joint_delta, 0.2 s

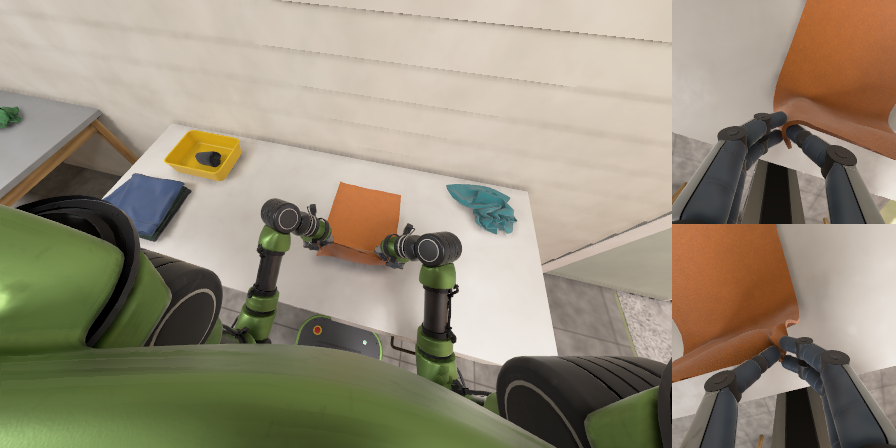R joints -13 -13 137 34 -96 128, 370 -94 964, 9 0 -100, -25 -97 -2, 0, tips 0 -12 145, 12 3 146, -12 4 145. L joints -4 -14 138 38 -101 123, 370 136 968, 9 0 -100, 26 -97 2, 0, tips 0 8 146, 12 -5 148, -12 -7 148. Torso joints 658. Base. Camera 94 15 1645, 47 11 -88, 22 -97 0

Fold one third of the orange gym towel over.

R518549448517468509500t500517492i500486493m500490496 L504548448505475518500t500481490i500516492m500515493 B500500500
